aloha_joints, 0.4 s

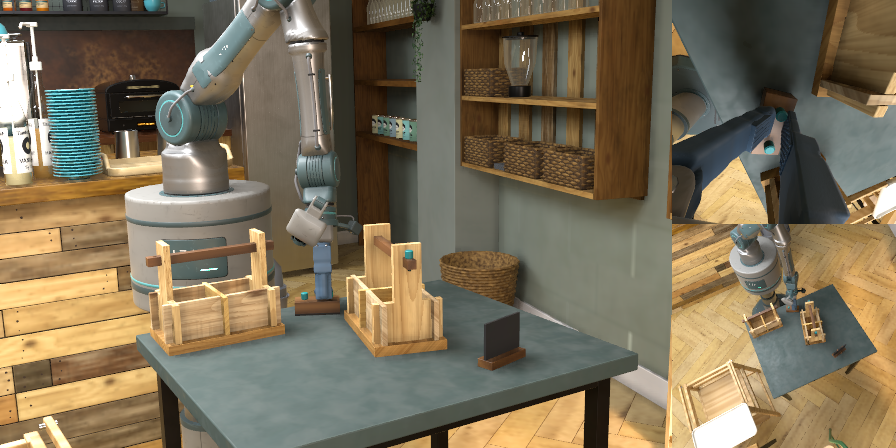R joints -48 43 132 64 -13 76, 349 280 41, 26 -1 -97, 96 -3 26, 13. Torso joints 259. Base. Camera 1869 233 481, -98 5 -19, 6 100 -3
[-0.839, 0.758, 2.307, 1.114, -0.224, 1.323, 0.14, 0.259, 0.000, 0.000, 0.000]

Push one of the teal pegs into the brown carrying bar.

[-0.824, 0.652, 2.330, 1.398, -0.191, 1.013, 0.07, 0.259, 0.000, 0.000, 0.000]
